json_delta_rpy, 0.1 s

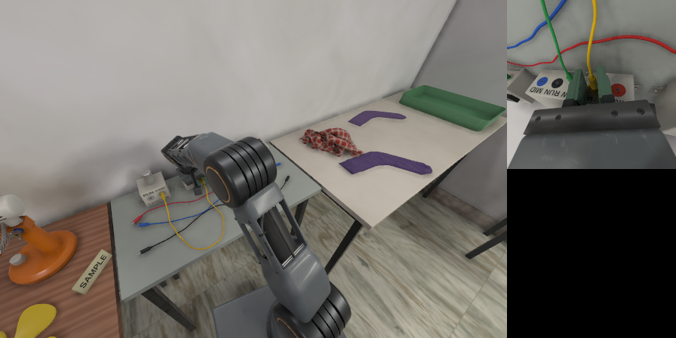R 572 137 47, 16 -25 -96, -18 94 -28, 20. Base. Camera 17 137 589, 68 -26 -68, -36 -93 0

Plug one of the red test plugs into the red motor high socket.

{"arm": {"position": {"x": -1.8, "y": 0.7, "z": 3.4}}}
